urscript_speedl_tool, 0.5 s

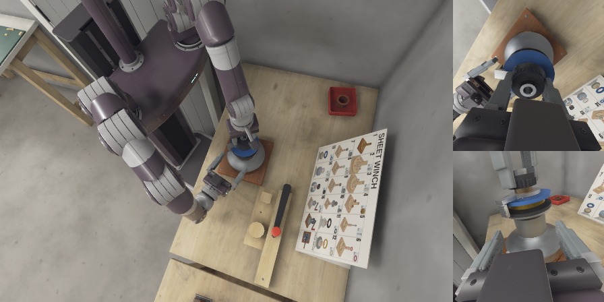R -72 909 317, 59 2 80, 80 0 -59, 94. L -28 826 376, 0 100 1, 98 0 22, 54. Base. Camera 1033, -10 92 37, 99 11 0

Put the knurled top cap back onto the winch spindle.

speedl(in_tool([0.003, 0.013, -0.017, -0.07, -0.07, 0.02]), a=5) # right
rq_move(0) # right
speedl(in_tool([0.001, 0.000, 0.007, 0.00, 0.00, 0.42]), a=5) # left
rq_move(136) # left
set_base([0.000, 0.000, 0.000])
